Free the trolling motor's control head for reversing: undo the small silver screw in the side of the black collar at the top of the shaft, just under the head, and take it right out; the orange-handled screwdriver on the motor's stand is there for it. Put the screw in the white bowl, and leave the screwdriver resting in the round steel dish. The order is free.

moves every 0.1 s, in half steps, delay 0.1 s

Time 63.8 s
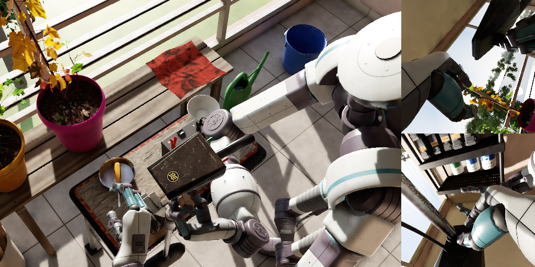C557 R499752367454432557426493433012t526532655i524574655m508555593e537813458 L462742353446545571470569434043t522474653i530410655m506410654e559811292

R534514533t496513497
R511524513t497504499i500499500
R478516483t499498501i501490499
R456500463t501495501i502489498
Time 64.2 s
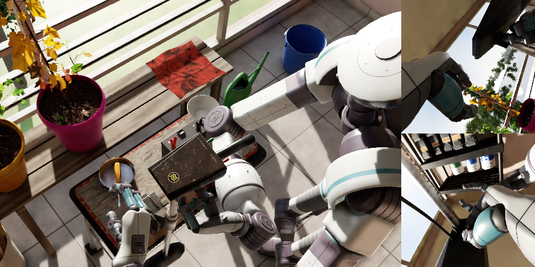C557 R503754371453432556427494432001t520547652i523581656m508554593e538814463 L462742353446545571470569434043t522474653i530410655m506410654e559811292

R463482467i501495499e485480470
R488474489t500501500i500500499e486484488
R521478519t498508498i500502500e496496511
R543490538t494513498e508510530
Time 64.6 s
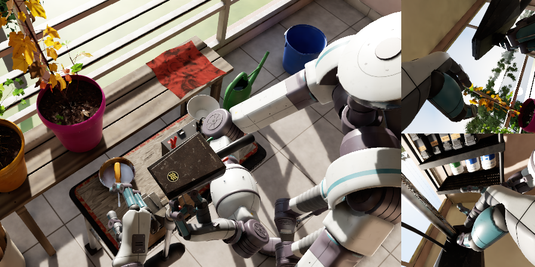C557 R499752367454432557426493433012t526531655i524573654m508555593e536812458 L462742353446545571470569434043t522474653i530410655m506410654e559811292

R534512533t496511498e511516529
R512524511i500499500e508512514
R478516483t499499500i501491498e499498490
R455500465t501497501i501489498e491486472
